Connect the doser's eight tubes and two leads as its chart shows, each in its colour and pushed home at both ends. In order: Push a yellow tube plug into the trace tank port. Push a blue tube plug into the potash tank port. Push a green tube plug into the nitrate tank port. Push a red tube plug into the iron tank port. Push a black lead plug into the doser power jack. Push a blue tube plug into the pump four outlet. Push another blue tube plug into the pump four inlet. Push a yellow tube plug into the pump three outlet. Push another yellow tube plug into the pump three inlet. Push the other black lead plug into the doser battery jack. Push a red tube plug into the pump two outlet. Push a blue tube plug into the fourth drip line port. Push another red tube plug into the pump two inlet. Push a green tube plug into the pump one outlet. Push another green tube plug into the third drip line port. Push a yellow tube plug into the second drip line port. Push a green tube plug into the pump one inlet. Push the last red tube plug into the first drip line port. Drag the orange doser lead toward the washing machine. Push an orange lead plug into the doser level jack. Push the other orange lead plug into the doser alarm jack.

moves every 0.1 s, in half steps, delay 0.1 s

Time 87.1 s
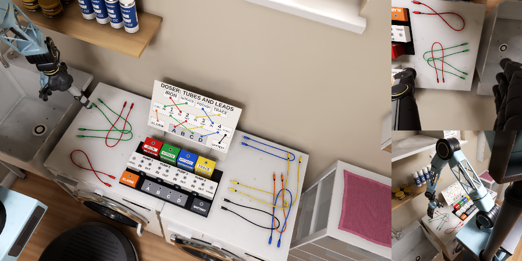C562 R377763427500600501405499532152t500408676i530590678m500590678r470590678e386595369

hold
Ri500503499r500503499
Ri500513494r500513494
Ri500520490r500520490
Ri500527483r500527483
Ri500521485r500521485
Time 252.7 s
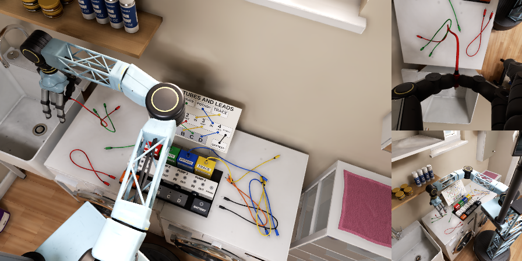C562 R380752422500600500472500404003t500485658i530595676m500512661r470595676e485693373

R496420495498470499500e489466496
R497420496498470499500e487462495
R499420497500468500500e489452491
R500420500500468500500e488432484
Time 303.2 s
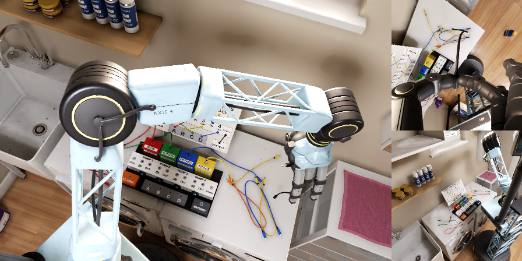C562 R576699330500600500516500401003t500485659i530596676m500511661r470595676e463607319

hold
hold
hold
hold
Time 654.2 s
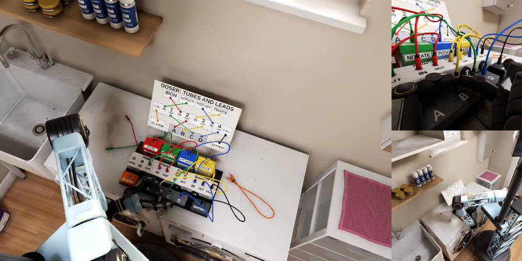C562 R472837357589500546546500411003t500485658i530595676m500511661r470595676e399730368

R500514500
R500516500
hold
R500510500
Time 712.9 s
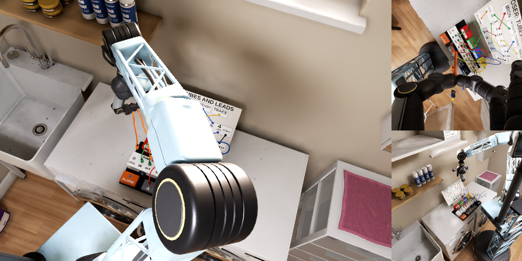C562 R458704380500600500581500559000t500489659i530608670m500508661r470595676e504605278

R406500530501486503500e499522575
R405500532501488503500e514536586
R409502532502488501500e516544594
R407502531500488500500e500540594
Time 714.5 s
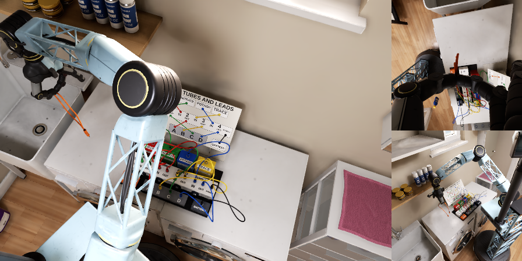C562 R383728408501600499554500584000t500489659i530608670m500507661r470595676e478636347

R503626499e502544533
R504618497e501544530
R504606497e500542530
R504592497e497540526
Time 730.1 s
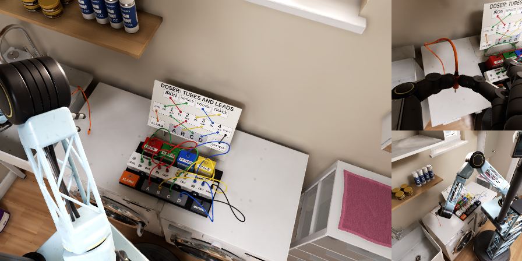C562 R380757406548567557577499436003t500485658i530595676m500512661r470595677e423625337

R591594464528524470500
R590594461526524469500
R589594463525524468500
R588590464522524469500
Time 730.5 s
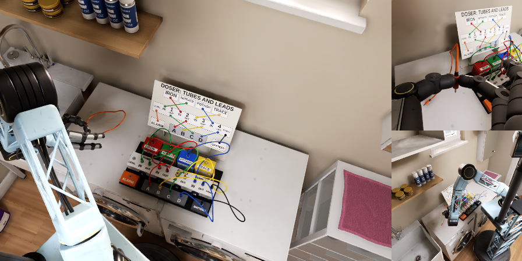C562 R399776399569544557564499424003t500485658i530595676m500512661r470595677e408642347

R585584467520522468500
R580582471519522470500
R577584477517520470500e431626521
R577588481515518474500e407618494
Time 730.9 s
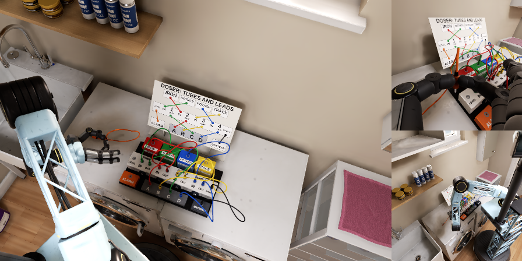C562 R419796393586517549550498413003t500485658i530595676m500512661r470595677e393673358

R578592484512514479500e425618495
R573594488508510486500
R565594495
R547582498
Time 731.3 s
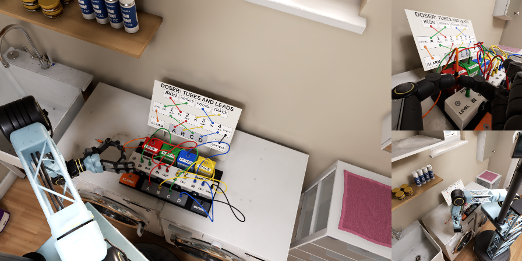C562 R433813391590505543543499410003t500485658i530595676m500512661r470595677e383692358

R524564497
R512544500
R503522502
R502506501
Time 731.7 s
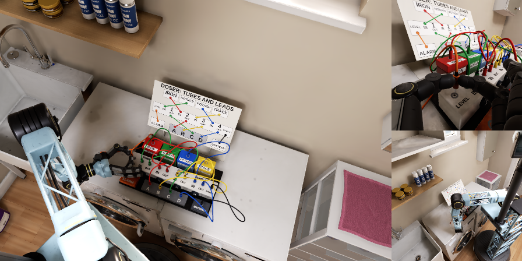C562 R438825391590505543543498410003t500485658i530595676m500512661r470595677e384706361

hold
hold
R500500500498500499500
R500504500497500496500
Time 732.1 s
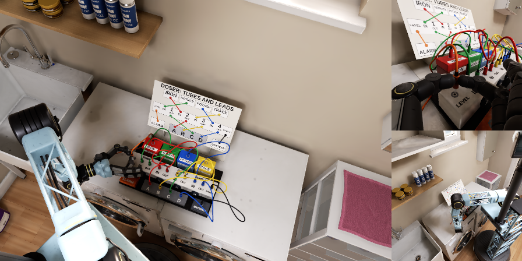C562 R438825391590505543543498410003t500485658i530595676m500512661r470595677e384707361

R501508503498500495500
R501508503
R502508501
R504508500
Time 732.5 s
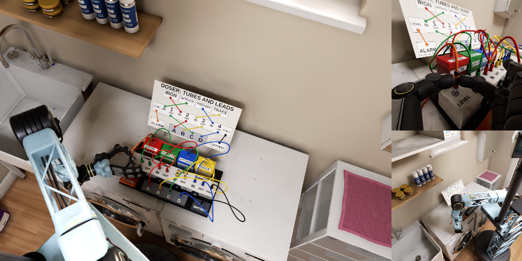C562 R438827391590503543543496410003t500485658i530595676m500512661r470595677e384709361

R506510501
R503510499
R499508497
R497510496
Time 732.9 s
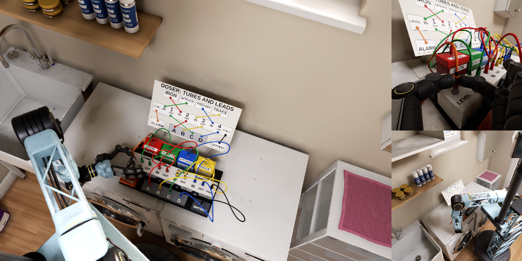C562 R438829391590503543543496410003t500485658i530595676m500512661r470595677e384711362

R497514496
R499518497
R497516496
R497514496
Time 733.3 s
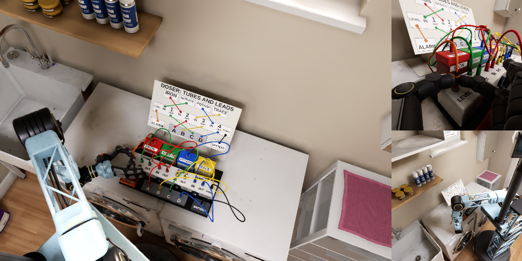C562 R438831391590503543543497410003t500485658i530595676m500512661r470595677e384714362

R497516496
hold
hold
hold
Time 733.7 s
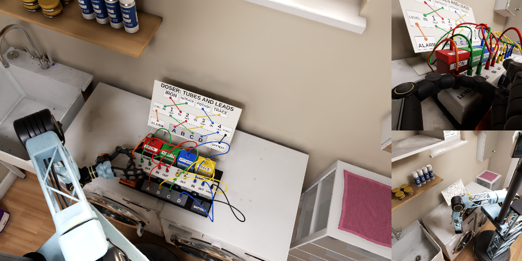C562 R438832391590503543543497410004t500485658i530595676m500512661r470595677e384715362

hold
hold
hold
hold
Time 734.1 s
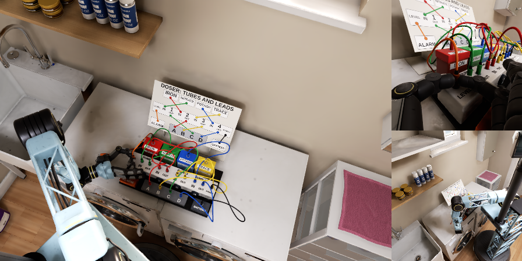C562 R438832391590503543543496410003t500485659i530595676m500511661r470595677e384715362

hold
R499506497499498502500
R499504497495498504500
R499506497493498505500
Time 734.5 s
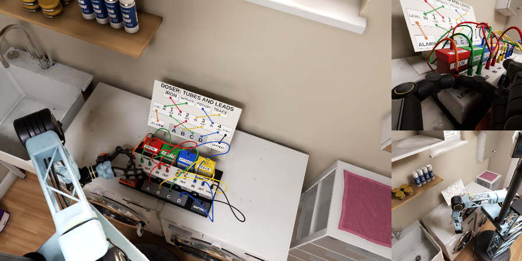C562 R438832391590504543543496410003t500485659i530595676m500512661r470595677e384714362

R497508496495500504500
R497510496
R497512496
R497512496
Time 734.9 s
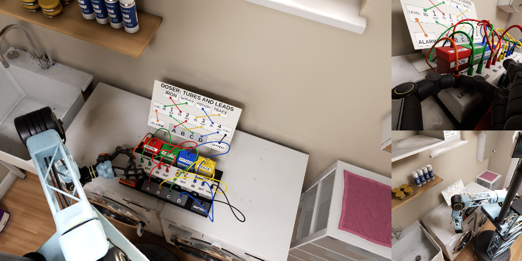C562 R438833391590507543544495410003t500485659i530595676m500512661r470595677e385713362

hold
hold
hold
hold
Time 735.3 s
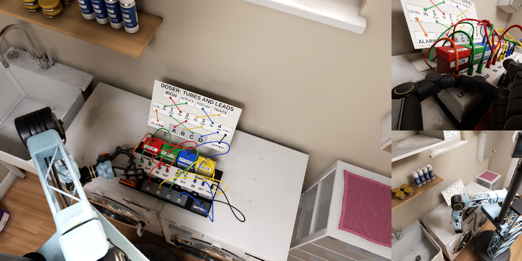C562 R438833391590507543544495410003t500485659i530595676m500512661r470595677e386713362

hold
hold
hold
hold
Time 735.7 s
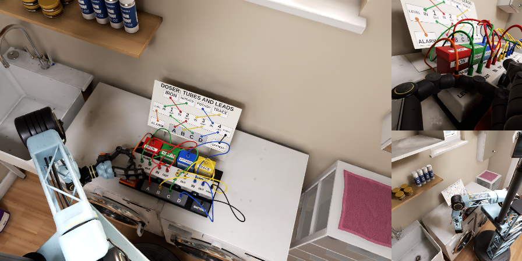C562 R438833391590507543544495410003t500485659i530595676m500512661r470595677e386713362

R500500500500500500500
hold
hold
hold
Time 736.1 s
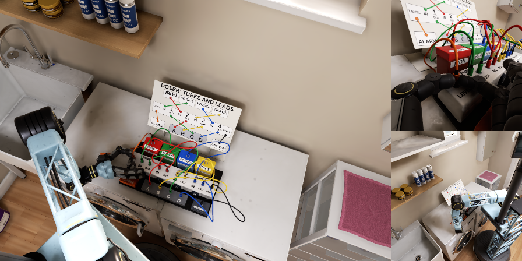C562 R438833391590507543544494410003t500485659i530595676m500512661r470595677e386713362

hold
hold
hold
hold
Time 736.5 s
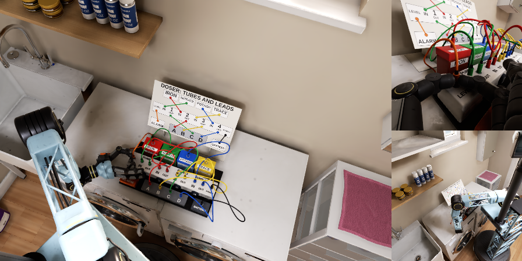C562 R438833391590507543544494410004t500485659i530595676m500512661r470595677e386713362

Rt500511493m500482489
Rt500503498m500494497
Rt500499500m500501500
hold
Rt500499500m500501500
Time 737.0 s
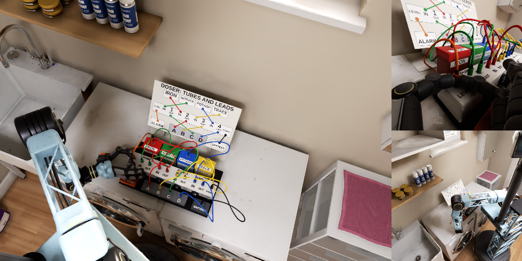C562 R438833391590507543544494410005t500484658i530595676m500512661r470595677e385713362

Rt500498500m500501500
Rt500496500m500504500
Rt500493500i500511494m500508500r500510494
Ri500520489r500514492
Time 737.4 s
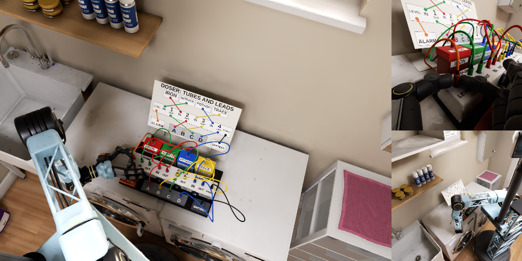C562 R438833391590507543544494410010t500482658i530595676m500515661r470595676e385713362

Ri500520488m500504499r500527482
Rt500499499i500514490
Ri500511491r500519484
Ri500508494r500506494
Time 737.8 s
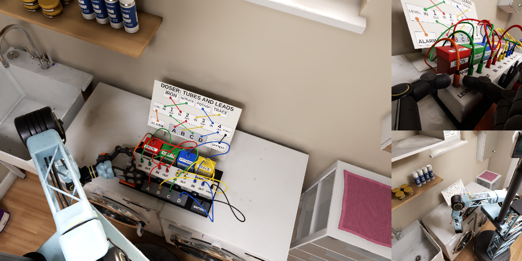C562 R438833391590507543544494410019t500478658i530616663m500520660r470621660e385713362

Ri500504497r500501499
R497498496i500503498
R483500490
R467494482
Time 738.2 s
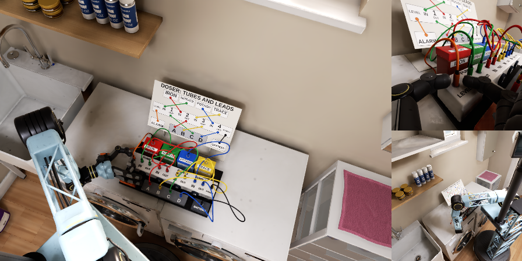C562 R438833391590507543544495410019t500478657i530624658m500520660r470625656e385713362

R454472476
R450448475498500503500
R455430477493502512500e538412514
R466420483490504522500e582384530
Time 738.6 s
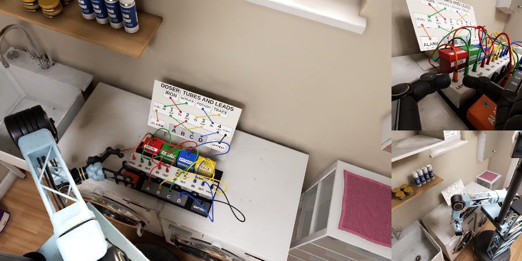C562 R428826386589510544544494410019t500478657i530624657m500520660r470624657e382707360

R480422503488506530500e592372524
R488430518485506535500
R489436528482506536500m500499500
R490438538482506540500t500501500
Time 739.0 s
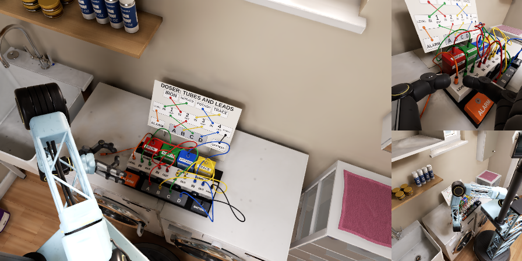C562 R423810387586534539543495410019t500478657i530624657m500520660r470624657e399682364

R487438543482506545500t500503499i500497503m500495498r500497503
R485436547481506547500t500502500i500500499m500498500r500501500
R486434550481506547500i500499501m500497499r500499501
R487432552480506548500t500500501i500501499m500501501r500501499
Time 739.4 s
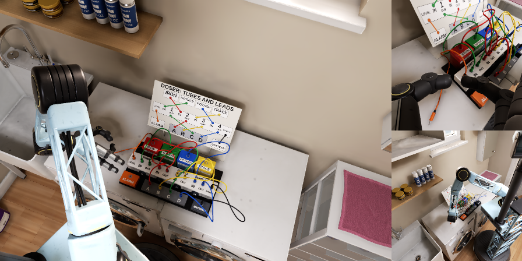C562 R420798396572562529541496409015t500479657i530623659m500517659r470625657e420657361

R487434552482506549500t500500501i500504496e609414460
R488436551482506549500i500503497r500504496e605430460
R486438550484506549500i500503497
R488440551484506549500i500504496
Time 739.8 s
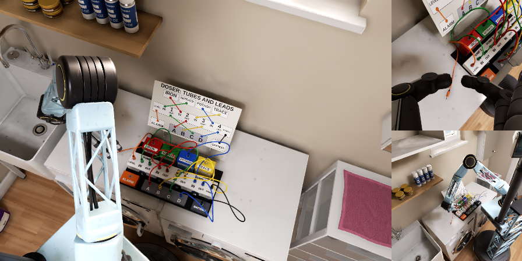C562 R416785405548586517538497408015t500479658i530622660m500518660r470622659e443639353

R491440550484506549500e605478476
R490440551484506549500e602490481
R488442551485504547500e604508489
R491452541488504542500e604526498
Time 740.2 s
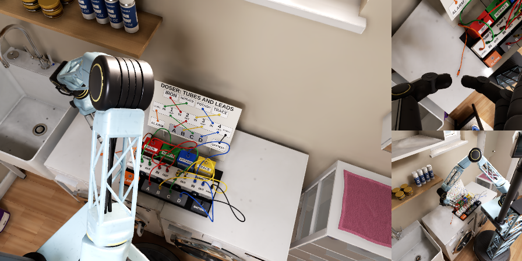C562 R413772415518598505535499406015t500479658i530622660m500518660r470622659e463634348

R496464532491504532500e586530502
R497480517494502519500
hold
R499502502
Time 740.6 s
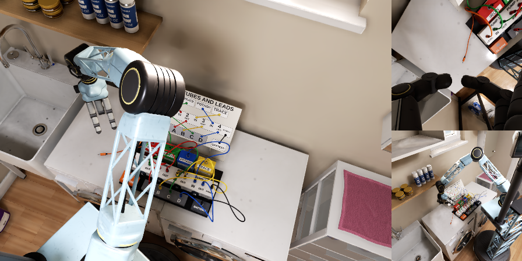C562 R411766420500600499534499406015t500479658i530622660m500518660r470622659e479638348

hold
hold
hold
R496524491500504500500
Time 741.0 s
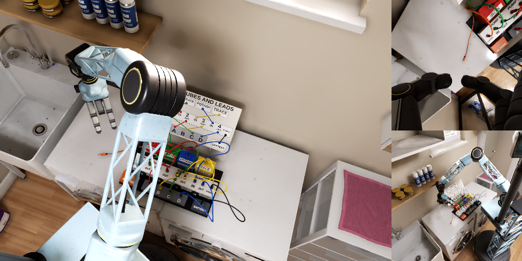C562 R411766420500600499534499406015t500479658i530622660m500518660r470622659e480639349

R492552482498506499500
R490578474497508498500
R487592470497510496500
R485606464497512496500
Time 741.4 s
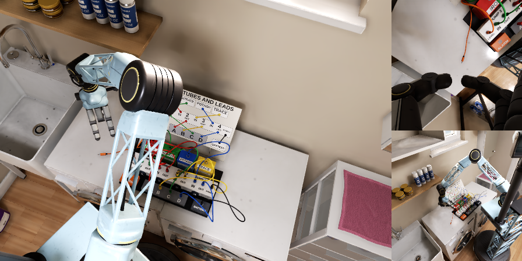C562 R410778416500600498529498404015t500479658i530622660m500518660r470622659e478642352

R483612461497512498500
R485616462497512498500
R485616462497512498500e457552540
R484616463497512498500
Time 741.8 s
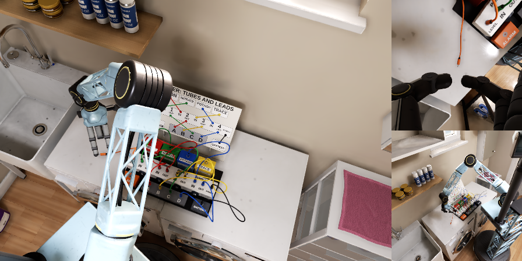C562 R406802409502600495521494402015t500479658i530622660m500518660r470622659e472652360

R485616469497512498500
R493618480498512499500
R497616489498510499500
R499602493
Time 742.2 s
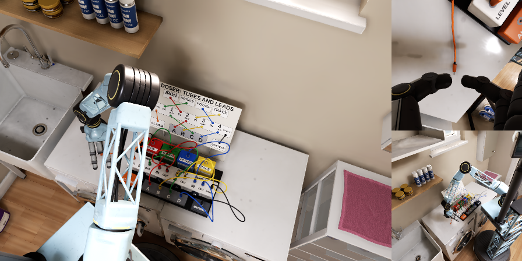C562 R404827403503600492512491401015t500479658i530622660m500518660r470622659e464666369

R499586497
R503564499
R500546500
R500524500
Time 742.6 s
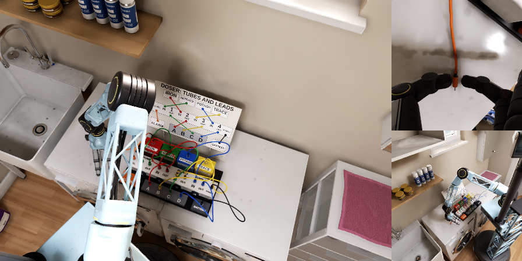C562 R404844403503600491511491401015t500479658i530622660m500518660r470622659e460681374

hold
hold
hold
hold
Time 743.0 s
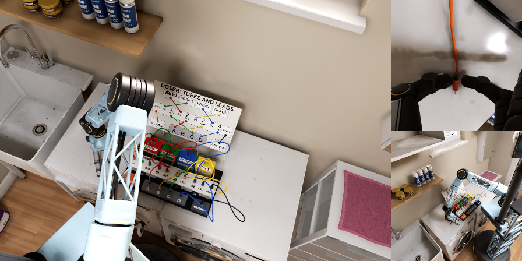C562 R404846403503600491511491401015t500479658i530622660m500518660r470622659e459683375

R497502498
R493504496
R491504495
R491504495
R491506495
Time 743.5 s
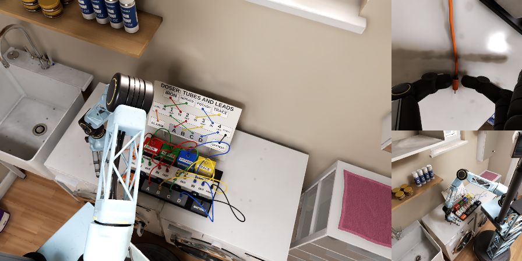C562 R402847402503600491511491401015t500479658i530622660m500518660r470622659e458683375

R492508498
R494508499
R495508497
R495506497
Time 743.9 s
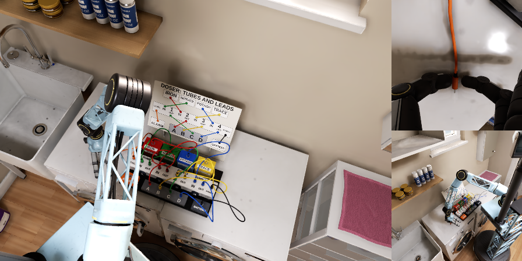C562 R401849402503600491511491401015t500479658i530622660m500518660r470622659e456685376

R495506497
R496506500
R497508498
R497508498
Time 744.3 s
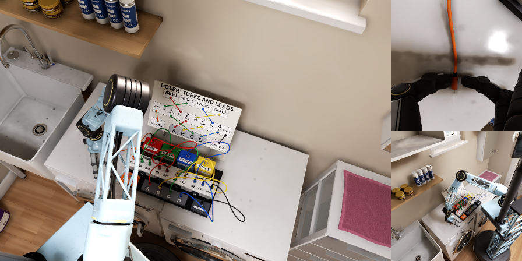C562 R400850402503600491511491401015t500480658i530622660m500518660r470622659e455686376

R500500500
R503498499
hold
R501500498
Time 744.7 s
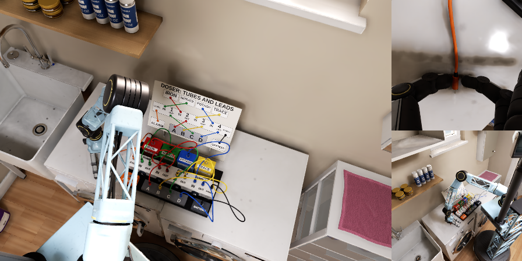C562 R400850402503600492511491401015t500480658i530622660m500518660r470622659e455686376

hold
hold
R501498498
Rt500501500i500503497m500499500r500503497
R500498500t500505500m500495500
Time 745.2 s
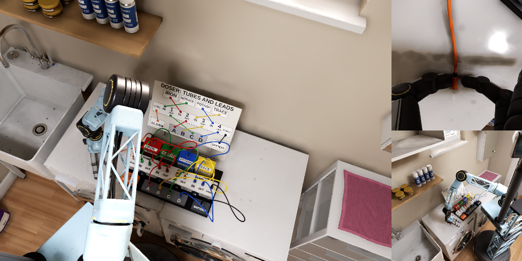C562 R400850401503600491511491401015t500480658i530622660m500518660r470622659e455686376

hold
Rt500504500m500495500
Rt500504500m500495500
Rt500499500m500499500
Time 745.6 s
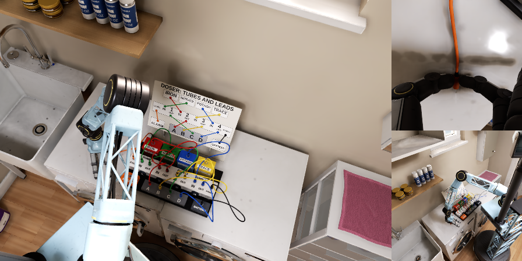C562 R400850402503600491511491401006t500484658i530621660m500513660r470621660e455686376

Rt500501498i500502498m500496497r500502498
Ri500501499r500501499
Rt500503499i500500499m500495498r500500499
R500496500t500504499i500501499r500500499
